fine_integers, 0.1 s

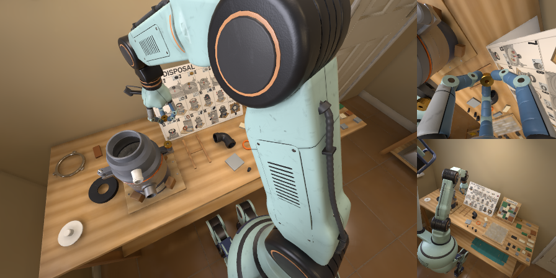R 474 163 182, 0 0 -100, 50 -87 0, 19, tips 0 -17 146, 16 9 146, -16 8 146. Base. Camera 42 180 637, 50 -23 -83, -42 -91 0
47392,16262,18229,30329,8085,70,1912,0,-1685,14647,1595,851,14630,-1562,843,14637,0,0,0

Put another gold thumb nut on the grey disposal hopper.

47680,21869,20729,30376,8095,54,414,0,-586,14139,258,49,13929,-307,-68,13937,-4,-17,0
